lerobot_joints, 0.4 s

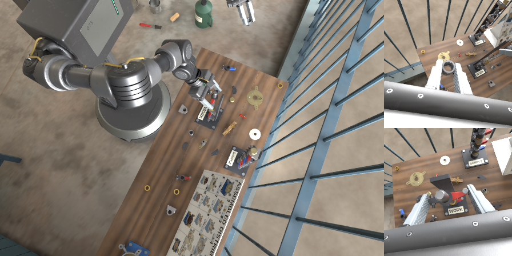R joints 116 1 -121 104 -62 -19 12, 603 -43 1026, 61 0 -79, 0 -100 0, 73. L joints 114 59 -104 115 -44 -5 -68, 607 270 1134, 62 -44 -65, -58 -81 0, 22. Torso joints 744. Base. Camera 685 -431 2016, -11 23 -97, 91 42 0
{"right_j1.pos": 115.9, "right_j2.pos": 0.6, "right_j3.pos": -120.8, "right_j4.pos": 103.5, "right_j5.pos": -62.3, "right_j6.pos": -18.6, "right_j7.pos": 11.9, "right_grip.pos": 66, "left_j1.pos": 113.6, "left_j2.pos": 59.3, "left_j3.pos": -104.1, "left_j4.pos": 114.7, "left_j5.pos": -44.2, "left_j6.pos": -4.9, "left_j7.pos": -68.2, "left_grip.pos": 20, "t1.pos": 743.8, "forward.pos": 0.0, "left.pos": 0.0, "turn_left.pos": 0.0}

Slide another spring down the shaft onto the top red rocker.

{"right_j1.pos": 108.1, "right_j2.pos": -5.9, "right_j3.pos": -128.4, "right_j4.pos": 106.8, "right_j5.pos": -66.4, "right_j6.pos": -41.4, "right_j7.pos": 25.3, "right_grip.pos": 63, "left_j1.pos": 113.6, "left_j2.pos": 59.3, "left_j3.pos": -104.1, "left_j4.pos": 114.7, "left_j5.pos": -44.3, "left_j6.pos": -4.9, "left_j7.pos": -68.2, "left_grip.pos": 0, "t1.pos": 743.8, "forward.pos": 0.1, "left.pos": 0.0, "turn_left.pos": 0.0}
